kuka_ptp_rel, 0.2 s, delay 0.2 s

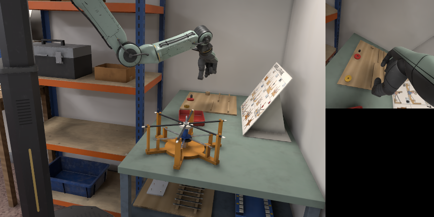R joints 14 29 82 28 -82 -42, 722 -43 174, 2 4 -100, 85 53 3, 28, tips 22 23 129, 22 89 130, 8 53 89, -14 49 79. Torso joints 781. Base. Camera -128 -1138 470, 46 83 -32, 88 -48 3

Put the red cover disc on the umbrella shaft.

PTP_REL {A1 -3.87, A2 -1.16, A3 -1.63, A4 -4.26, A5 5.48, A6 6.42}
GRIP(28.4)
